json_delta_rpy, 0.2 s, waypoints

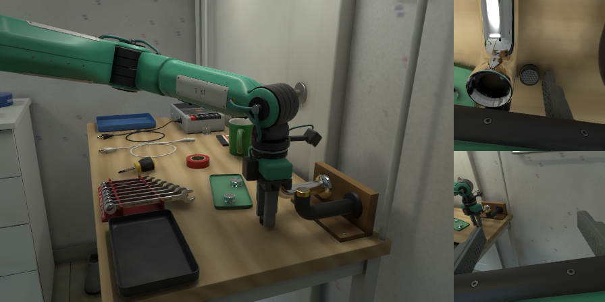R 613 -75 321, 40 91 -7, 92 -39 8, 110. L 534 549 19, -1 0 -100, 61 -79 0, 32. Camera 718 -47 354, -38 87 -32, 91 41 1

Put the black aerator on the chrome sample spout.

{"right": {"position": {"x": -0.2, "y": 0.0, "z": 0.2}, "rotation": {"roll": 0.1, "pitch": -0.1, "yaw": 0.0}}, "left": {"position": {"x": -0.9, "y": -0.7, "z": 0.5}, "rotation": {"roll": -0.4, "pitch": 0.1, "yaw": 0.6}, "grip": 0.00}}
